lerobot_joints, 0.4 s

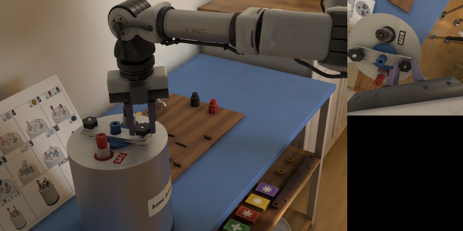R joints -97 109 88 104 71 87 -126, 597 329 300, 0 -1 -100, -87 -49 0, 30. Torso joints 632. Base. Camera 215 1001 776, 36 -78 -51, -92 -39 -5
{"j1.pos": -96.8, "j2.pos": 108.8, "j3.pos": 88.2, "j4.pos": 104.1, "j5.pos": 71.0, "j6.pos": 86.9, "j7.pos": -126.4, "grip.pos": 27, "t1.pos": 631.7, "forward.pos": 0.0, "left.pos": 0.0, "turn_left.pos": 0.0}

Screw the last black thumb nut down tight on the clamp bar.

{"j1.pos": -96.7, "j2.pos": 104.5, "j3.pos": 84.8, "j4.pos": 104.3, "j5.pos": 74.5, "j6.pos": 90.8, "j7.pos": -78.7, "grip.pos": 1, "t1.pos": 631.8, "forward.pos": -0.2, "left.pos": 0.1, "turn_left.pos": 0.0}
